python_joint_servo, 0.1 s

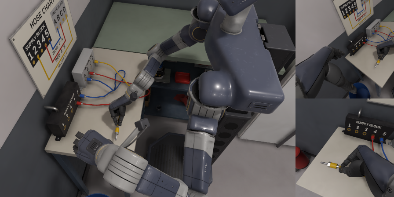R joints 12 40 -82 103 12 -73 91, 397 136 73, -7 50 -86, 100 2 -7, 0, tips 16 37 126, 16 53 126, 7 45 62, -10 43 56, -22 42 51. L joints 84 67 -37 101 99 -104 -8, 377 369 324, 3 -27 -96, -91 40 -14, 96, tips 15 12 123, 21 -106 124, 4 -106 125, -13 -107 122, -28 -104 102. Torso joints 632. Base. Camera 236 620 909, 4 -61 -79, -99 -13 5
right.servo_j([0.208, 0.705, -1.438, 1.797, 0.210, -1.273, 1.595])
right.gripper.move(0.000)
right.move_thumb(0.016, 0.037, 0.126)
right.move_index(0.016, 0.053, 0.126)
right.move_middle(0.007, 0.045, 0.062)
right.move_ring(-0.010, 0.043, 0.056)
right.move_little(-0.022, 0.042, 0.051)
left.servo_j([1.464, 1.174, -0.642, 1.756, 1.722, -1.811, -0.131])
left.gripper.move(0.096)
left.move_thumb(0.015, 0.012, 0.123)
left.move_index(0.021, -0.106, 0.124)
left.move_middle(0.004, -0.106, 0.125)
left.move_ring(-0.013, -0.107, 0.122)
left.move_little(-0.028, -0.104, 0.102)
torso.move(0.632)
base.move(0.000, 0.000, 0.000)

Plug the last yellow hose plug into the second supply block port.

right.servo_j([0.112, 0.731, -1.341, 1.775, 0.205, -1.403, 1.718])
right.move_thumb(0.018, 0.065, 0.116)
right.move_index(0.021, 0.030, 0.116)
right.move_ring(-0.011, 0.043, 0.056)
right.move_little(-0.021, 0.042, 0.051)
left.servo_j([1.464, 1.175, -0.642, 1.756, 1.723, -1.811, -0.130])
